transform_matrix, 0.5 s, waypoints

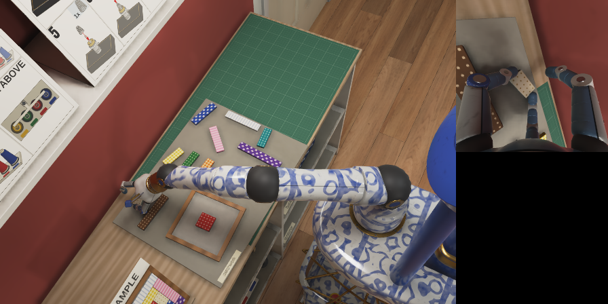R 769 267 33, 61 18 -77, 60 -74 30, 54, tips 0 -35 146, 29 17 146, -30 19 146. Base. Camera 60 632 1447, 31 -39 -86, -87 -49 -9
matrix: 0.512 0.605 0.610 0.769 0.652 -0.736 0.183 0.267 0.560 0.304 -0.771 0.033; gripper: 0.054; thumb: 0.000 -0.035 0.146; index: 0.029 0.017 0.146; middle: -0.030 0.019 0.146
base: 0.000 0.000 0.000

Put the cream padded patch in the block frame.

matrix: 0.385 0.731 0.563 0.737 0.735 -0.612 0.291 0.270 0.558 0.302 -0.773 0.066; gripper: 0.051; thumb: 0.000 -0.034 0.145; middle: -0.029 0.017 0.146
